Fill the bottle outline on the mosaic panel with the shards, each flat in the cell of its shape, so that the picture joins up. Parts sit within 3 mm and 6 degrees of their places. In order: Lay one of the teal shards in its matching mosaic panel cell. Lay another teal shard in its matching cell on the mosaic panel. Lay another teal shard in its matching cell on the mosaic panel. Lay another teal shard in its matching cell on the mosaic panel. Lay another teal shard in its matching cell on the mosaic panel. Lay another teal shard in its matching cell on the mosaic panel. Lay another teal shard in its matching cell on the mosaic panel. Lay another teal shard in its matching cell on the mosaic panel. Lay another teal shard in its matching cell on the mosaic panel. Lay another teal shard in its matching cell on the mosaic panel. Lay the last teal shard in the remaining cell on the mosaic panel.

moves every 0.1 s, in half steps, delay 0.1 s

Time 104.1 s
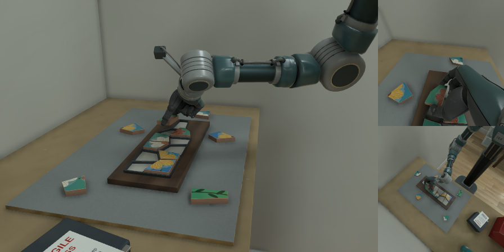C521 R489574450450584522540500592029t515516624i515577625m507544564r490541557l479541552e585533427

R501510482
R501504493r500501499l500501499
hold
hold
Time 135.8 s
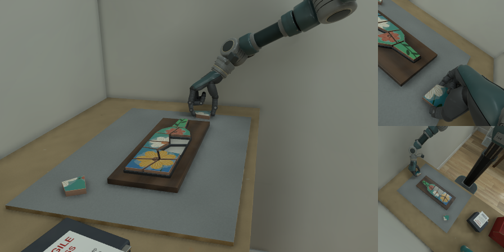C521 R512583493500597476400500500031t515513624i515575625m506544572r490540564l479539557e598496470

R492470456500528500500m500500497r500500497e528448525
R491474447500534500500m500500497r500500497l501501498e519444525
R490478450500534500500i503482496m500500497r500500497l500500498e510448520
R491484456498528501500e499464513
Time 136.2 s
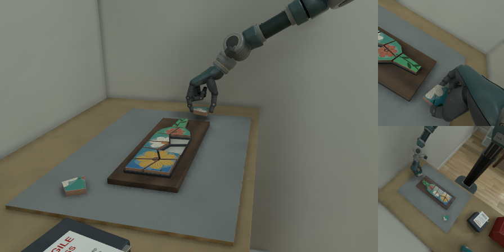C521 R510578484496597477402500520030t515514624i514575625m506544568r491540561l479540555e602484475

R493490462498522501500t501518497m500500497r500501497l500500498e499480507
R494492464498520501500e504496500
R495492461498522501500m500500497l500501498
R495492461500522500500r499501499
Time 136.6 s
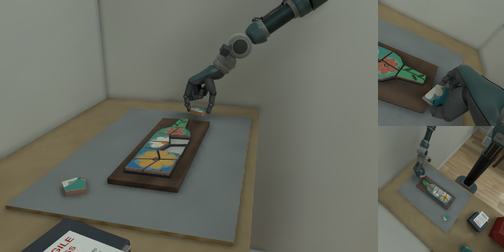C521 R508576478492597477406500534030t515514624i516575625m506544565r491541558l479540552e603482476

R494492466500522500500
R493492468500522500500t502518497m500501499r499501499l500501499
R489494446500536500500
R483494416502554499500
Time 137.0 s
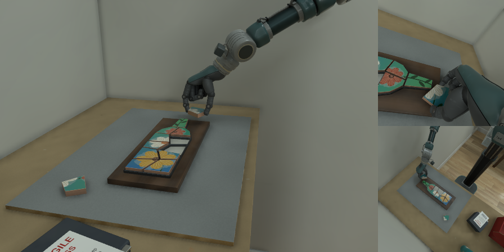C521 R507575470488597479414500551031t515514624i516575625m506545563r490542556l478541551e606490472

R477492397502568499500r500502499
R473492388500576500500
R471496382500580500500
R471500378500582500500
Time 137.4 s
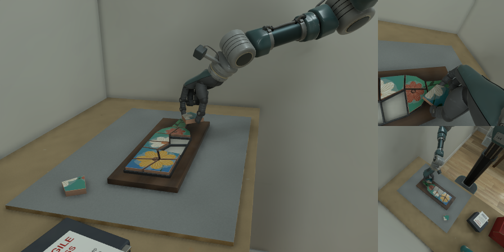C521 R502573452480597486444500583031t516514624i516575625m506545563r490543556l478542551e603508461

R472504380502578499500
R473508388501570497500e404572371
R477510408499558498500
R484512435499540498500
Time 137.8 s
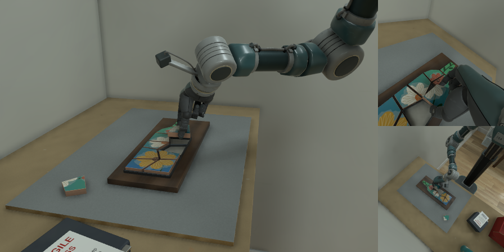C521 R495574426476597500502500600031t516514624i516575625m506545563r490543556l478542551e582532429

R493512462500522500500
R498506484500508500500
R500500494
hold
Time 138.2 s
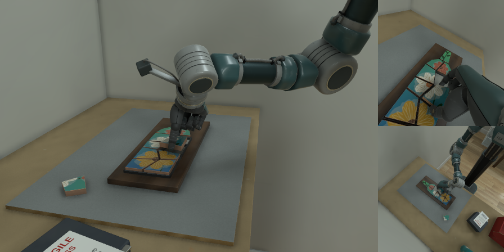C521 R494576419476597504517500599031t516514624i516575625m506545563r490543556l478542551e578534422

hold
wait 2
R500500500
hold
hold
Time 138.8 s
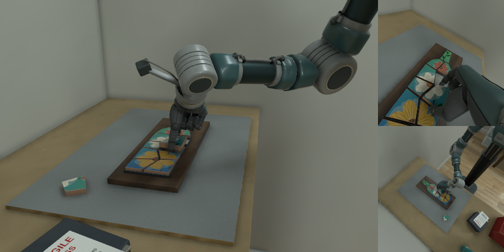C521 R493577419476597504517500599031t516514624i516575625m506545563r490543556l478542551e578534422

hold
R500500504493502499500
R499502509484502498500
R500506506
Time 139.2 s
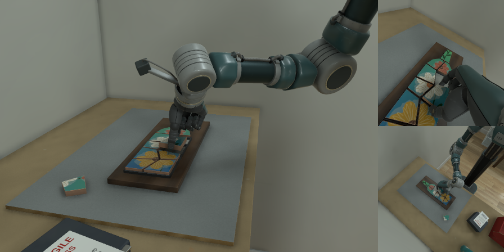C521 R493577420477597500517504598031t516514624i516575625m506545563r490543556l478542551e578533422

R503508501496500500500
R503508497
R501506497
hold
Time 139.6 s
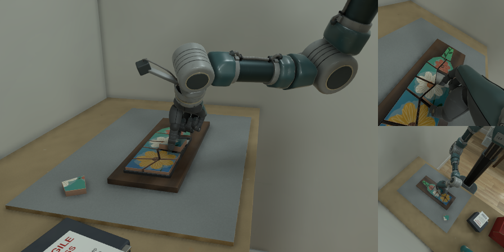C521 R493579421477597496518508598031t516514624i516575625m506545563r490543556l478542551e579533423

hold
R501502497
hold
Rt503518498
hold
Rt502514499i501487498
Rt500505500i500496500
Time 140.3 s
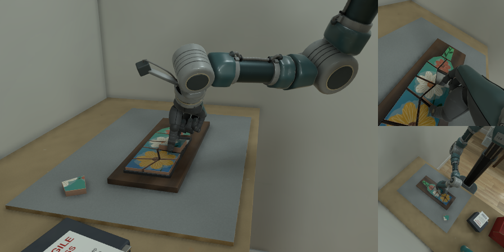C521 R493579421477597496517508598031t517514624i516574625m506545563r490543556l478542551e579534423

R502500499t499500500i500501500
Rt499499500i500501500
Rt499498500i500501500
Rt499498500i500502500
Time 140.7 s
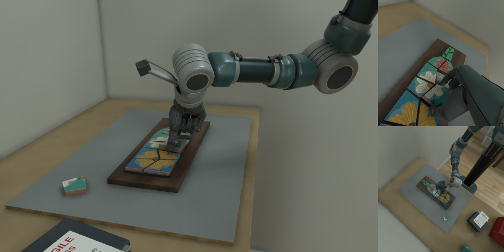C521 R493579421477597496517508598034t516512624i515577626m506545563r490543556l478542551e579534423

Rt499495500i500507500m500500502r500499501l500499501
Rt499493500i500508500m500499505r500499502l501497503
Rm500500506r500498506l500499504
Rt499495500m500500506r500499504l500499503
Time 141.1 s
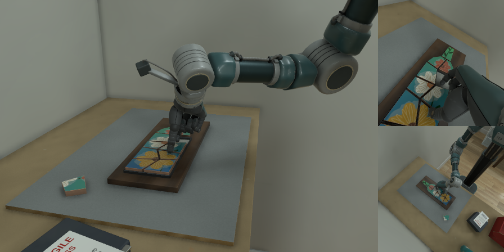C521 R493579421477597496518508598041t516508625i515583626m506544565r490542557l478540552e579534423

Rm500500505r500499506l501500506
R501498497t499500500m500499505r500499505
R501496497t500504500r500498503
R501488497t500505500r500500502
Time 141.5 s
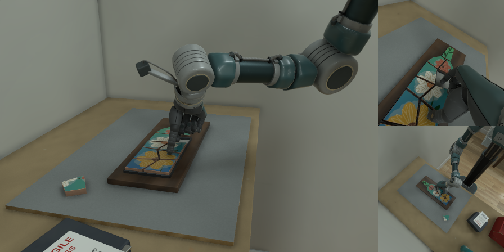C521 R493579421477597496518508598046t515504625i515585626m506544573r490540565l479539559e579534423

R498480496r500500501
R492476492500498500500
R483476485502494499500
R463476468502484499500e464490497
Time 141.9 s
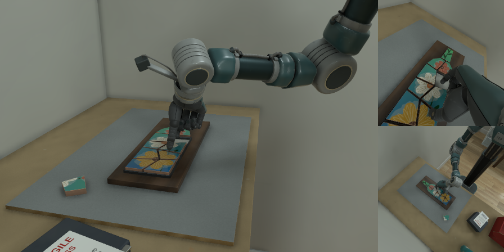C521 R493576420477597496517508598041t515508625i515585626m506543574r490540566l479539559e578533423

R443480452503476501500e449488491
R425486438505470502500e437486478
R415492429505468502500e431484468
R409498425503464503500
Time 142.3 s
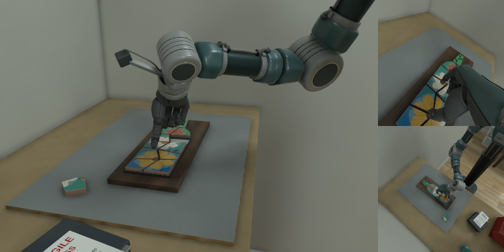C521 R481572411478597495502505600041t515508625i515585626m506543574r490540566l479539559e568531420

R409502425503464503500
R409506425503464503500
R411510426503464503500
R421514433503468503500
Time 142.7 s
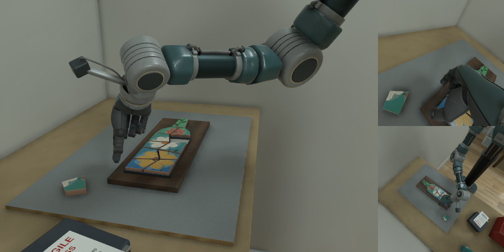C521 R459573394479597492472502596041t515508625i515585626m506543574r490540566l479539559e550525409

R434518445502474504500
R455520460502482504500e466476475
R475518476501488502500e475480491
R490512491e487488499
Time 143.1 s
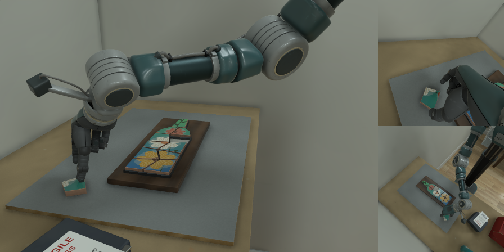C521 R447576384479597490457500590041t515508625i515585626m506543574r490540566l479539559e543521403

Re496494500
hold
hold
hold
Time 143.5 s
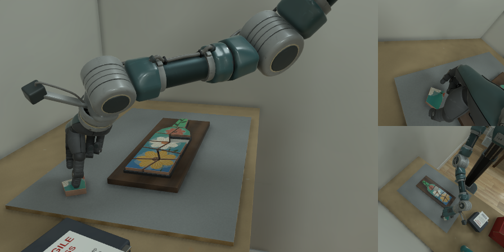C521 R445578383479597489455500589041t515508625i515585626m506543574r490540566l479539559e541519403

hold
R502514499500498500500t500504500i499496500e495496504
R502528499500496500500e492492506
R500526500i500496500e496492502
R502514499t500503500i500496500e497496499
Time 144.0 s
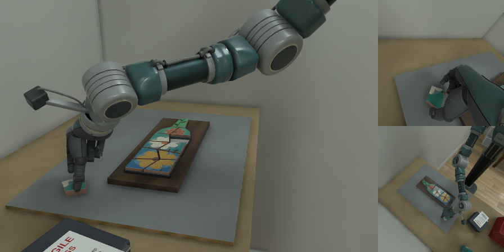C521 R445581383479597489454500589037t515511625i515582626m506543574r490540566l479539559e540518404

R501508497t500503500i500495500
R502508499t500503500i500495500
R501508497t500504500i500494500
R501508497t500504500i500494500e496492500
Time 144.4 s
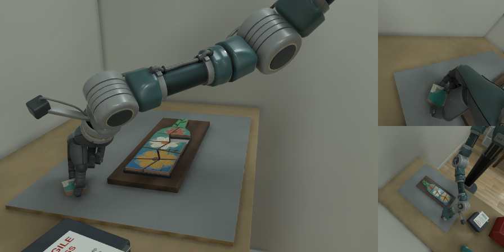C521 R445584383479597489454500589031t515514625i515576626m506543574r490540566l479539559e540518403

Rt500504500i500494500
Rt501500500i501493500
R504504498500500500500t501506499i501493498
R504502498500498500500t501513498i502487497m500500497r500500497l500500498
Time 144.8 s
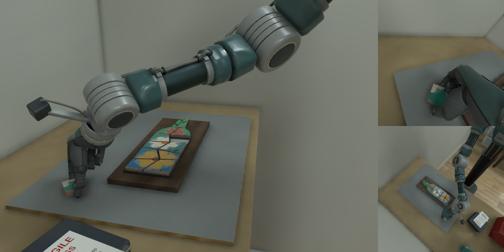C521 R445584383479597489454500589029t514515625i515574626m506543574r490540566l479539559e539517403

R510486502500496500500t501520497i502482496e504500524
R517470515500490500500i502484496m500500497r500500497l501500497e512502551
R538458539500478500500t501519497i502483496m500500497r500500497e538508592
R565460562500466500500m500500497l501501498e570516618
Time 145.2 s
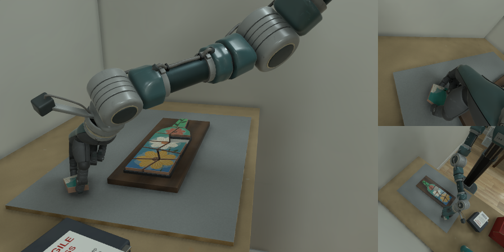C521 R447582384479597488450500587026t515517624i515573625m506543571r490540563l479539557e541518409

R583466581500454500500m500500497r500500497l500500498e594508639
R590474588500446500500e603488646
R594482591500444500500m500500497r500501497l500500498e604464643
R594490591500444500500e602444633
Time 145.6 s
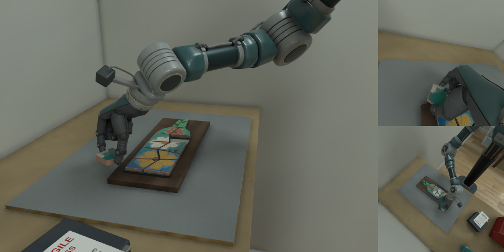C521 R465574403485597482423500564026t515517624i516573625m506543567r490540559l479539554e564517444

R594496591500444500500t502518497m500500497r500501498l500501498e597426620
R594498591498444501500
R587504585498448501500
R576510575500454500500m500501499r499501499l500501499
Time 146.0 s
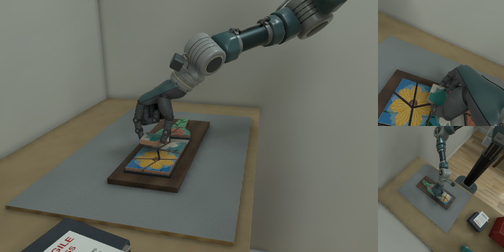C521 R485574422493597477404500528026t515517624i516572625m506544564r490541557l479541552e583500466

R555512555500466500500
R534512536500480500500
R517508515500490500500m500501499r500502499
R508502503
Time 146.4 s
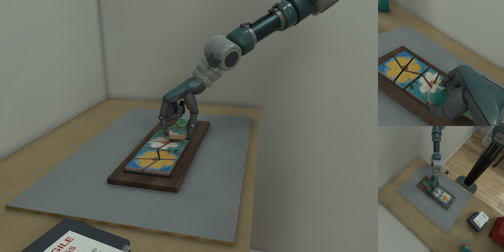C521 R495576432498597476400500507027t515517624i516572625m506545563r490542556l478541551e588492471

hold
hold
hold
hold
R504502498490500513500
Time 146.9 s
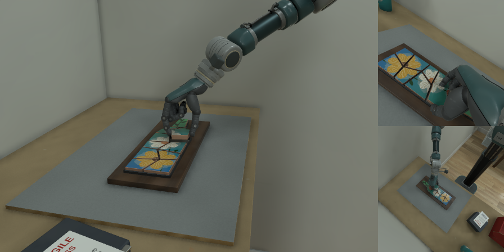C521 R496577433498597476400500506027t515517624i516572625m506545562r490543556l478541551e588491471

R504504500482498525500
R507508501486498519500
R504508498
R500508496501500502500
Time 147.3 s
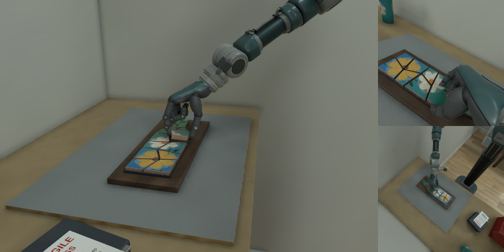C521 R496578433487594468401489506027t515517624i516572625m506545562r490543556l478541551e591492471

R500506496
R501504497
hold
hold
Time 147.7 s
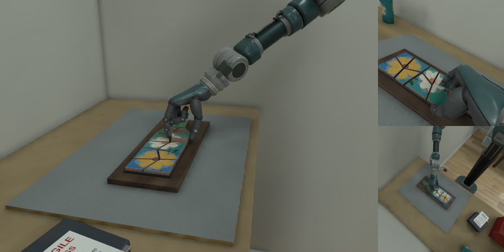C521 R496579433487594468401488506027t515517624i516572625m506545562r490543556l478541551e592493471

hold
Rt501509499i500491499
Rt500501500i500500501
Rt500499500i500501500
Rt500498500i501501500
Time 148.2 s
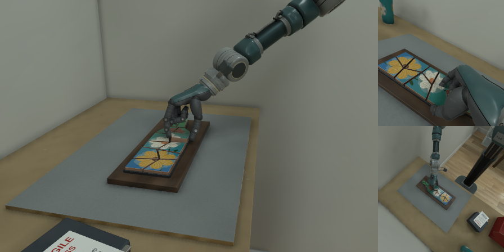C521 R496579433487594468401488506029t515515625i515574626m506545562r490543556l478541551e592493471

Rt500498500i500502499
Rt500498500i500503500
Rt500496500i499507500m500499504r500498504l500499502
Rt500498500i499508500m500498507r500499503l501498505
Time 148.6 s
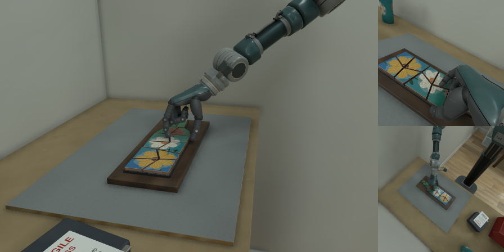C521 R496579433487594468401488506034t515512625i516577626m506545563r490543557l478541552e592493471

Ri499507500m500498507r500498507l500499504
Rt501501500i500502500m500500506r500500504
Rt500501500i500499500m500500505r500500504l500500502
Rt500501500i500498500r500500502
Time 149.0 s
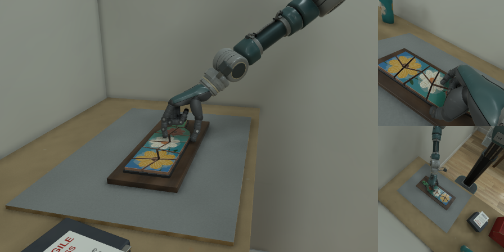C521 R496579433487594468401488506036t515512625i515583625m506543571r490541562l478540556e592493471

R503492497m500500502r500500502
R503482497l500500502
R504474498r500499501
R504466498500502500500r500499501
